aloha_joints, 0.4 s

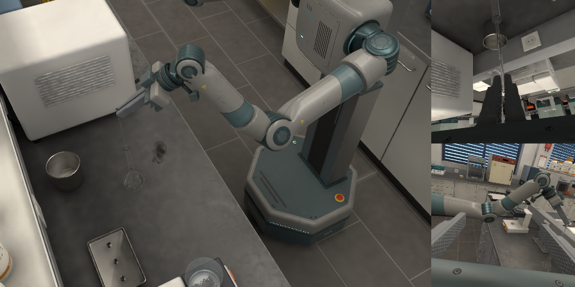R joints 54 44 10 139 -70 75 11, 404 -168 1395, 31 94 -15, 95 -30 7, 128. L joints 75 9 -25 77 37 -94 7, 866 98 1270, 67 -32 -67, 43 90 0, 6. Torso joints 762. Camera 1041 964 2195, -30 -55 -78, -89 46 1
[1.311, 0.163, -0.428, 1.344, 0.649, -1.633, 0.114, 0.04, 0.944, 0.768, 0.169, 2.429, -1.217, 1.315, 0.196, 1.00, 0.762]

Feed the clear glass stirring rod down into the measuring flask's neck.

[1.144, 0.187, -0.445, 1.424, 0.611, -1.537, 0.111, 0.00, 0.943, 0.768, 0.170, 2.429, -1.217, 1.315, 0.196, 1.00, 0.762]
